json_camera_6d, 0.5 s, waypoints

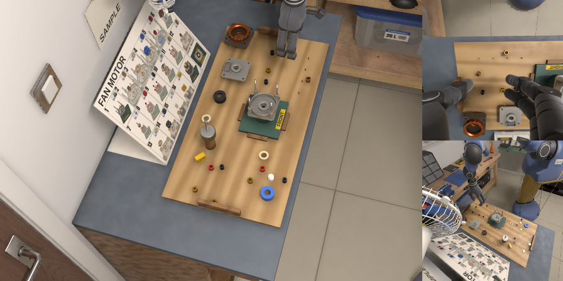R 239 -287 1525, 11 49 86, -37 82 -43, 61, tips 0 -49 177, 15 35 178, -15 35 178. Base. Camera 1330, -10 -49 -87
{"arm": {"position": [0.239, -0.287, 1.525], "rotation": [0.922, 0.278, -0.271, -0.374, 0.824, -0.425], "gripper": 0.061, "thumb": [0.000, -0.049, 0.177], "index": [0.015, 0.035, 0.178], "middle": [-0.015, 0.035, 0.178]}, "base": [0.000, 0.000, 0.000]}

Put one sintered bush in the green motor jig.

{"arm": {"position": [0.258, -0.300, 1.590], "rotation": [0.894, 0.338, -0.294, -0.436, 0.806, -0.399], "gripper": 0.026, "thumb": [0.000, -0.026, 0.177], "index": [0.015, 0.021, 0.178], "middle": [-0.015, 0.021, 0.178]}, "base": [0.000, 0.000, -0.001]}
